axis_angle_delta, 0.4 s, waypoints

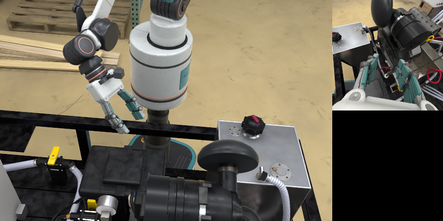R 171 -631 1269, 68 -13 -72, -26 -96 -8, 60. Camera 528 -1264 2039, -25 66 -71, 92 40 5

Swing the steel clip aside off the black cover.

position: 1.6 -6.0 -3.6; rotation: -0.27 0.77 -0.58 9.1
